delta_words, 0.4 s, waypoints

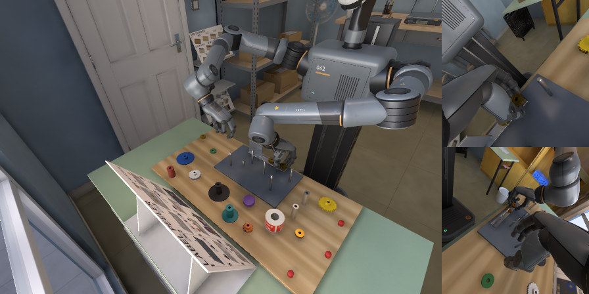R -23 528 734, 0 100 0, 81 0 -59, 45, tips 17 16 124, 26 78 125, 6 78 124, -13 41 66. L 204 615 617, 0 100 -1, -88 0 -47, 31, tips 17 -23 123, 26 -71 125, 6 -70 124, -13 -40 63. Base. Camera 662, -4 64 77, 100 6 0

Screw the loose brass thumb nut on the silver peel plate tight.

R right 1 down 1 open 1t500500500i500500500m500500500r500500499 L near 1 ccw 48 close 6t500496500i499505500m500504500r500500504 B500500500
